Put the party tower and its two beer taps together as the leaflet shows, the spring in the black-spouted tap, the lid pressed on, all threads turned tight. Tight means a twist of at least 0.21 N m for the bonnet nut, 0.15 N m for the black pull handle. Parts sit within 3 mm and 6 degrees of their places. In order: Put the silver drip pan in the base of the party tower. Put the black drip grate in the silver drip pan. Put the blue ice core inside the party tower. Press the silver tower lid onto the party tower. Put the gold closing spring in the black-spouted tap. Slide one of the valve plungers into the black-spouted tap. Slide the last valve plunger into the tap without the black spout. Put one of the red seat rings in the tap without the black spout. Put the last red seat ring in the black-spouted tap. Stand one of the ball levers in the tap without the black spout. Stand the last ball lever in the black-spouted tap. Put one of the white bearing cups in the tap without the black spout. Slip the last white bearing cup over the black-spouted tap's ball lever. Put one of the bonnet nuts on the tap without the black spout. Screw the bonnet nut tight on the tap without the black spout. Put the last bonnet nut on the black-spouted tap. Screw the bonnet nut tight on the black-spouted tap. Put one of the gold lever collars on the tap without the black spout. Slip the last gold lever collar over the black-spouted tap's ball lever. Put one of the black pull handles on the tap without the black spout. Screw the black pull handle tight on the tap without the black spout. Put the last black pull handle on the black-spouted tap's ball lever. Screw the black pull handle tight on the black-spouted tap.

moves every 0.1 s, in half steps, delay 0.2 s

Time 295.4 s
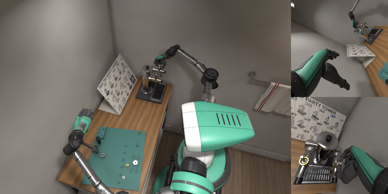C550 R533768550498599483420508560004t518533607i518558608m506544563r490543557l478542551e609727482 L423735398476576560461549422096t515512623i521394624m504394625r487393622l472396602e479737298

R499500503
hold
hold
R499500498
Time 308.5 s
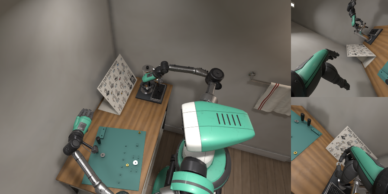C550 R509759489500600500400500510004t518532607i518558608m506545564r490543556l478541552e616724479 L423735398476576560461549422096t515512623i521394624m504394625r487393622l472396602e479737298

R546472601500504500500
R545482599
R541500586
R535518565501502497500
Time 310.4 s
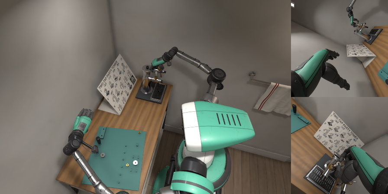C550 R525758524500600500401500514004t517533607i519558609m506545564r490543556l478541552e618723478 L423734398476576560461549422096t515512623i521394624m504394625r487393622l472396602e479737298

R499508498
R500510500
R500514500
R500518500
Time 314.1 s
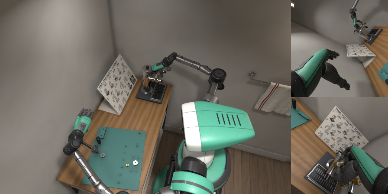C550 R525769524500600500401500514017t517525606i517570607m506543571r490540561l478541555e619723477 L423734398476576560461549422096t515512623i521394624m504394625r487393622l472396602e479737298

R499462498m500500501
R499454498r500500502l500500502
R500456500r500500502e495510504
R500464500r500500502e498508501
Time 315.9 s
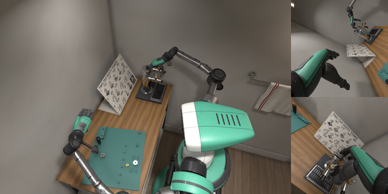C550 R525757524500600500401500514085t517494624i521601625m505587626r490540566l478539559e618724478 L424734398476576560461549422096t515512623i521394624m504394625r487393622l472396602e479737298

hold
R491508478t500510502i500491502m500494500
R482518455500502500500t500516502i500488501m500488500
R470530430t500517501i500488501m500488500
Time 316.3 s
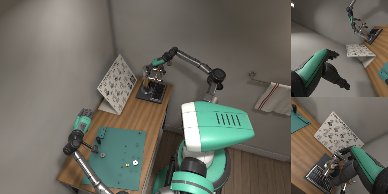C550 R525757524500600500401500514096t515488623i524606624m506606625r490540566l478539559e618724478 L424734398476576560461549422096t515512623i521394624m504394625r487393622l472396602e479737298

R463538413501504502500t500512500i500490500m500488500
R457544402t500510500i500489500m500488500
R457544400500504500500t500508500i500490500m500488500
R457544402t500507500i500490500m500488500
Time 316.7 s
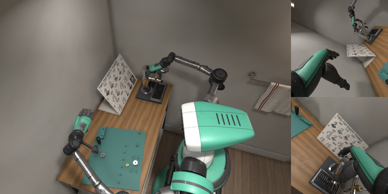C550 R521762514500600500401500515074t515504625i524593626m506594625r490540566l478539559e620722476 L424734398476576560461549422096t515512623i521394624m504394625r487393622l472396602e479737298

R457544402500504500500i500495500m500495500
R457546400t500503500i500496500m500495500
R455546401498504501500t500503500i500496500m500497500
R455546403t500499500i500499500m500499500
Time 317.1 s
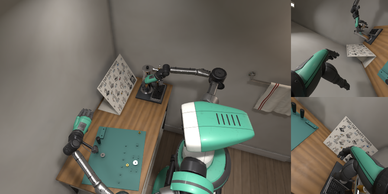C550 R512771494501600500402500517051t515514625i524581626m506580626r490540566l478539559e618721477 L424734398476576560461549422096t515512623i521394624m504394625r487393622l472396602e479737298

R455546403499504503500t500504499i500497499m500497499r500500499l501500499
R455546403501504502500t500501500m500499500r500500501l501500500
R455546401500504500500t500503500i500497500m500498500r500501500
R457546400500504500500t500506500i500496500m500497500r500500498l500500498
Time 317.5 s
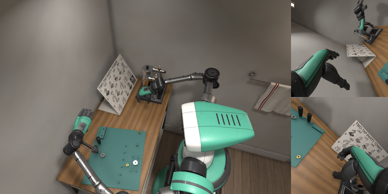C550 R502782471500600500402500520046t515516624i524577626m506577625r490540566l478539559e609726482 L424734398476576560461549422096t515512623i521394624m504394625r487393622l472396602e479737298

R461546401t499500500i500501500m501500500r499500500l500500501e415558509
R467546399500504500500r500500501l500500501e413556502
R472544396500504500500t500497500m500502500
R479544391500504500500
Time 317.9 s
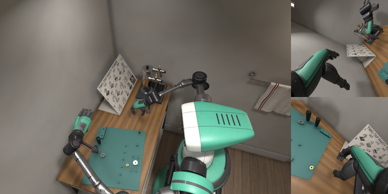C550 R493792451500600500403500523038t515521624i523573625m506574625r490540565l479539558e592738485 L423734398476576560462549422096t515512623i521394624m504394625r487393622l472396602e479737298

R483542392
R489540390501504502500
R495540390e416560457
R501536389500504500500e418556450
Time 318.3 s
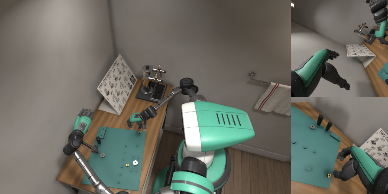C550 R488799432500600500403500525043t515518624i524576625m506576625r490541566l479539560e574751482 L424735398476576560461549422096t515512623i521394624m504394625r487393622l472396602e479737298

R504534390e422556443
R509534388500504500500e427556434
R514532389
R519528392500504500500
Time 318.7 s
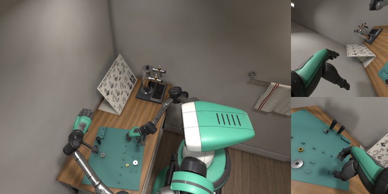C550 R487808406500600500404500528043t515518624i524576625m506576625r490541566l479539560e557764472 L423734398476576560461549422096t515512623i521394624m504394625r487393622l472396602e479737298

R522526401
R517518426
R511510453
R507506475
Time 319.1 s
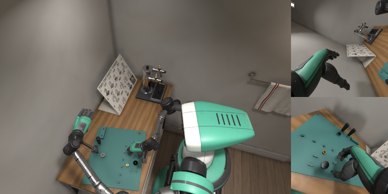C550 R491814384500600500405500530043t515518624i524576625m506576625r490541566l479539560e545774457 L423734398476576560461549422096t515512623i521394624m504394625r487393622l472396602e479737298

R505504488498502501500
hold
R500500500500500500500
hold
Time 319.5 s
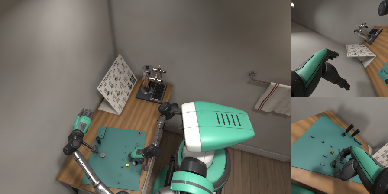C550 R492816378500600501405500530043t515518624i524576625m506576625r490541566l479539560e542777451 L423734398476576560461549422096t515512623i521394624m504394625r487393622l472396602e479737298

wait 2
R492510502e497494503
R485520505
R487526506
R493526504
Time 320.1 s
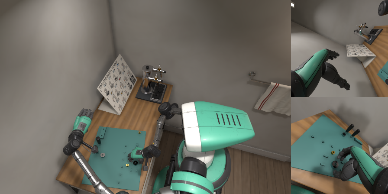C550 R491817378500600500405500531043t515518624i524576625m506576625r490541566l479539560e542777451 L424734398476576560461549422096t515512623i521394624m504394625r487393622l472396602e479737298

R498526501
R500522500
R500512500
hold
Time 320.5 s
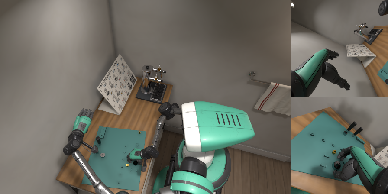C550 R489822378500600500405500531043t515518624i524576625m506576625r490541566l479539560e543778451 L423735398476576560461549422096t515512623i521394624m504394625r487393622l472396602e479737298

R500502500
hold
Rt500503500i500498500m500497500
Rt500505500i500496500m500495500
Ri500496500
Rt500505500i500496500m500495500
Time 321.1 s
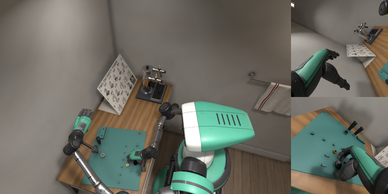C550 R489824378500600500405500531043t515517624i524576625m506576625r490541566l479539560e543778451 L424734398476576560461549422096t515512623i521394624m504394625r487393622l472396602e479737298

Rt500505500i500496500m500495500
Ri500496500m500495500
Rt500505500i500496500m500495500
Rt500505500i500496500m500495500
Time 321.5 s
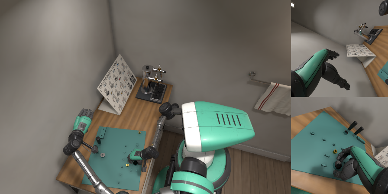C550 R490823378500600500405500531034t515520624i523571625m506569625r490541566l479539560e543778451 L424734398476576560461549422096t515512623i521394624m504394625r487393622l472396602e479737298

Rt500506500i500496500m500495500
Rt500506500i500496500m500498500
Rt500501500i500496501m500501500
Rt500504499i500501500m500498499
